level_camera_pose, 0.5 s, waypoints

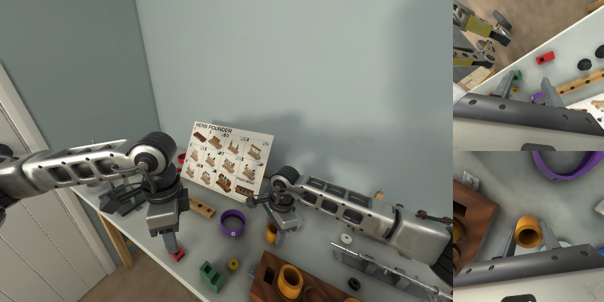R 153 449 322, 0 100 0, -25 0 97, 47. L -122 324 229, 0 100 0, -25 0 97, 55. Base. Camera 476, 0 44 90, 100 0 0
R538612330500600500475500597047 L469581307500600500475500597055 B500500500

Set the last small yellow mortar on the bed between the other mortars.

R538605330501600500474500597037 L469581307500600500474500597055
